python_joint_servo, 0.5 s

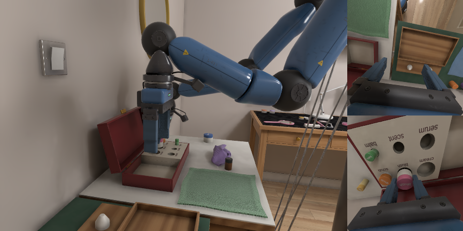R joints -14 33 47 -4 -65 15, 655 -85 85, 26 0 -97, -1 100 0, 40. L joints 17 22 94 0 -115 -17, 531 353 233, 0 0 -100, 0 100 0, 94. Torso joints 794. Base. Camera 388 845 404, 21 -96 -21, -98 -22 3
right.servo_j([-0.247, 0.571, 0.824, -0.067, -1.143, 0.260])
right.gripper.move(0.040)
left.servo_j([0.295, 0.377, 1.634, 0.000, -2.010, -0.295])
left.gripper.move(0.094)
torso.move(0.794)
base.move(0.000, 0.000, 0.000)

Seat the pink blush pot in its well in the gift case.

right.servo_j([-0.246, 0.599, 0.713, -0.070, -1.061, 0.266])
right.gripper.move(0.038)
